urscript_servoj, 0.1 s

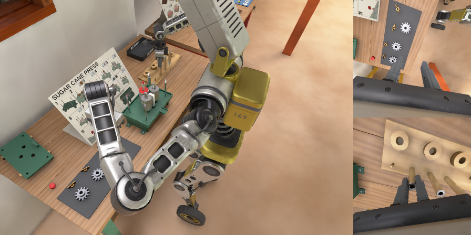R joints 100 57 -124 94 -86 64 10, 451 -336 96, 0 0 -100, 40 -92 0, 16. L joints 122 78 -102 123 -74 102 -44, 330 319 307, 0 0 -100, -100 1 0, 42. Torso joints 453. Base. Camera -20 646 975, 20 -58 -79, -92 -38 5
servoj([1.7475, 0.9984, -2.1654, 1.6348, -1.4956, 1.1249, 0.1785]) # right
rq_move(218) # right
servoj([2.1235, 1.3566, -1.7763, 2.1473, -1.2909, 1.7841, -0.7725]) # left
rq_move(158) # left
set_torso([0.453])
set_base([0.000, 0.000, 0.0000])

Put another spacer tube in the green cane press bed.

servoj([1.7520, 1.0004, -2.1640, 1.6378, -1.4949, 1.1300, 0.1788]) # right
rq_move(255) # right
set_base([0.000, 0.000, -0.0002])
